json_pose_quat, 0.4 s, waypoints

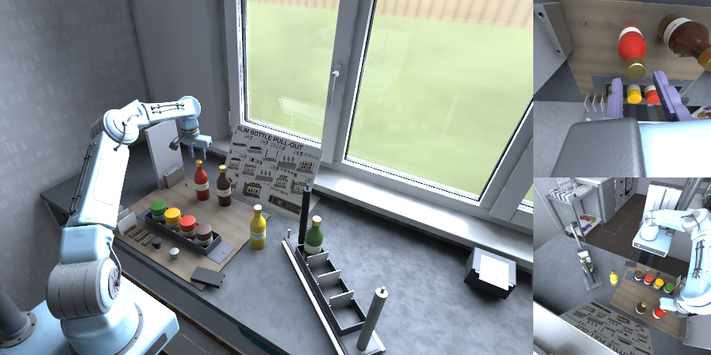R 668 274 223, 0 0 -100, 27 -96 0, 39. Base. Camera -80 -539 886, 69 43 -58, 54 -84 1
{"arm": {"position": [0.668, 0.274, 0.223], "rotation": [0.002, -0.991, -0.137, 0.000], "gripper": 0.039}, "base": [0.000, 0.000, 0.000]}

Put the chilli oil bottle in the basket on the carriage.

{"arm": {"position": [0.669, 0.269, 0.187], "rotation": [0.002, -0.991, -0.132, 0.000]}}
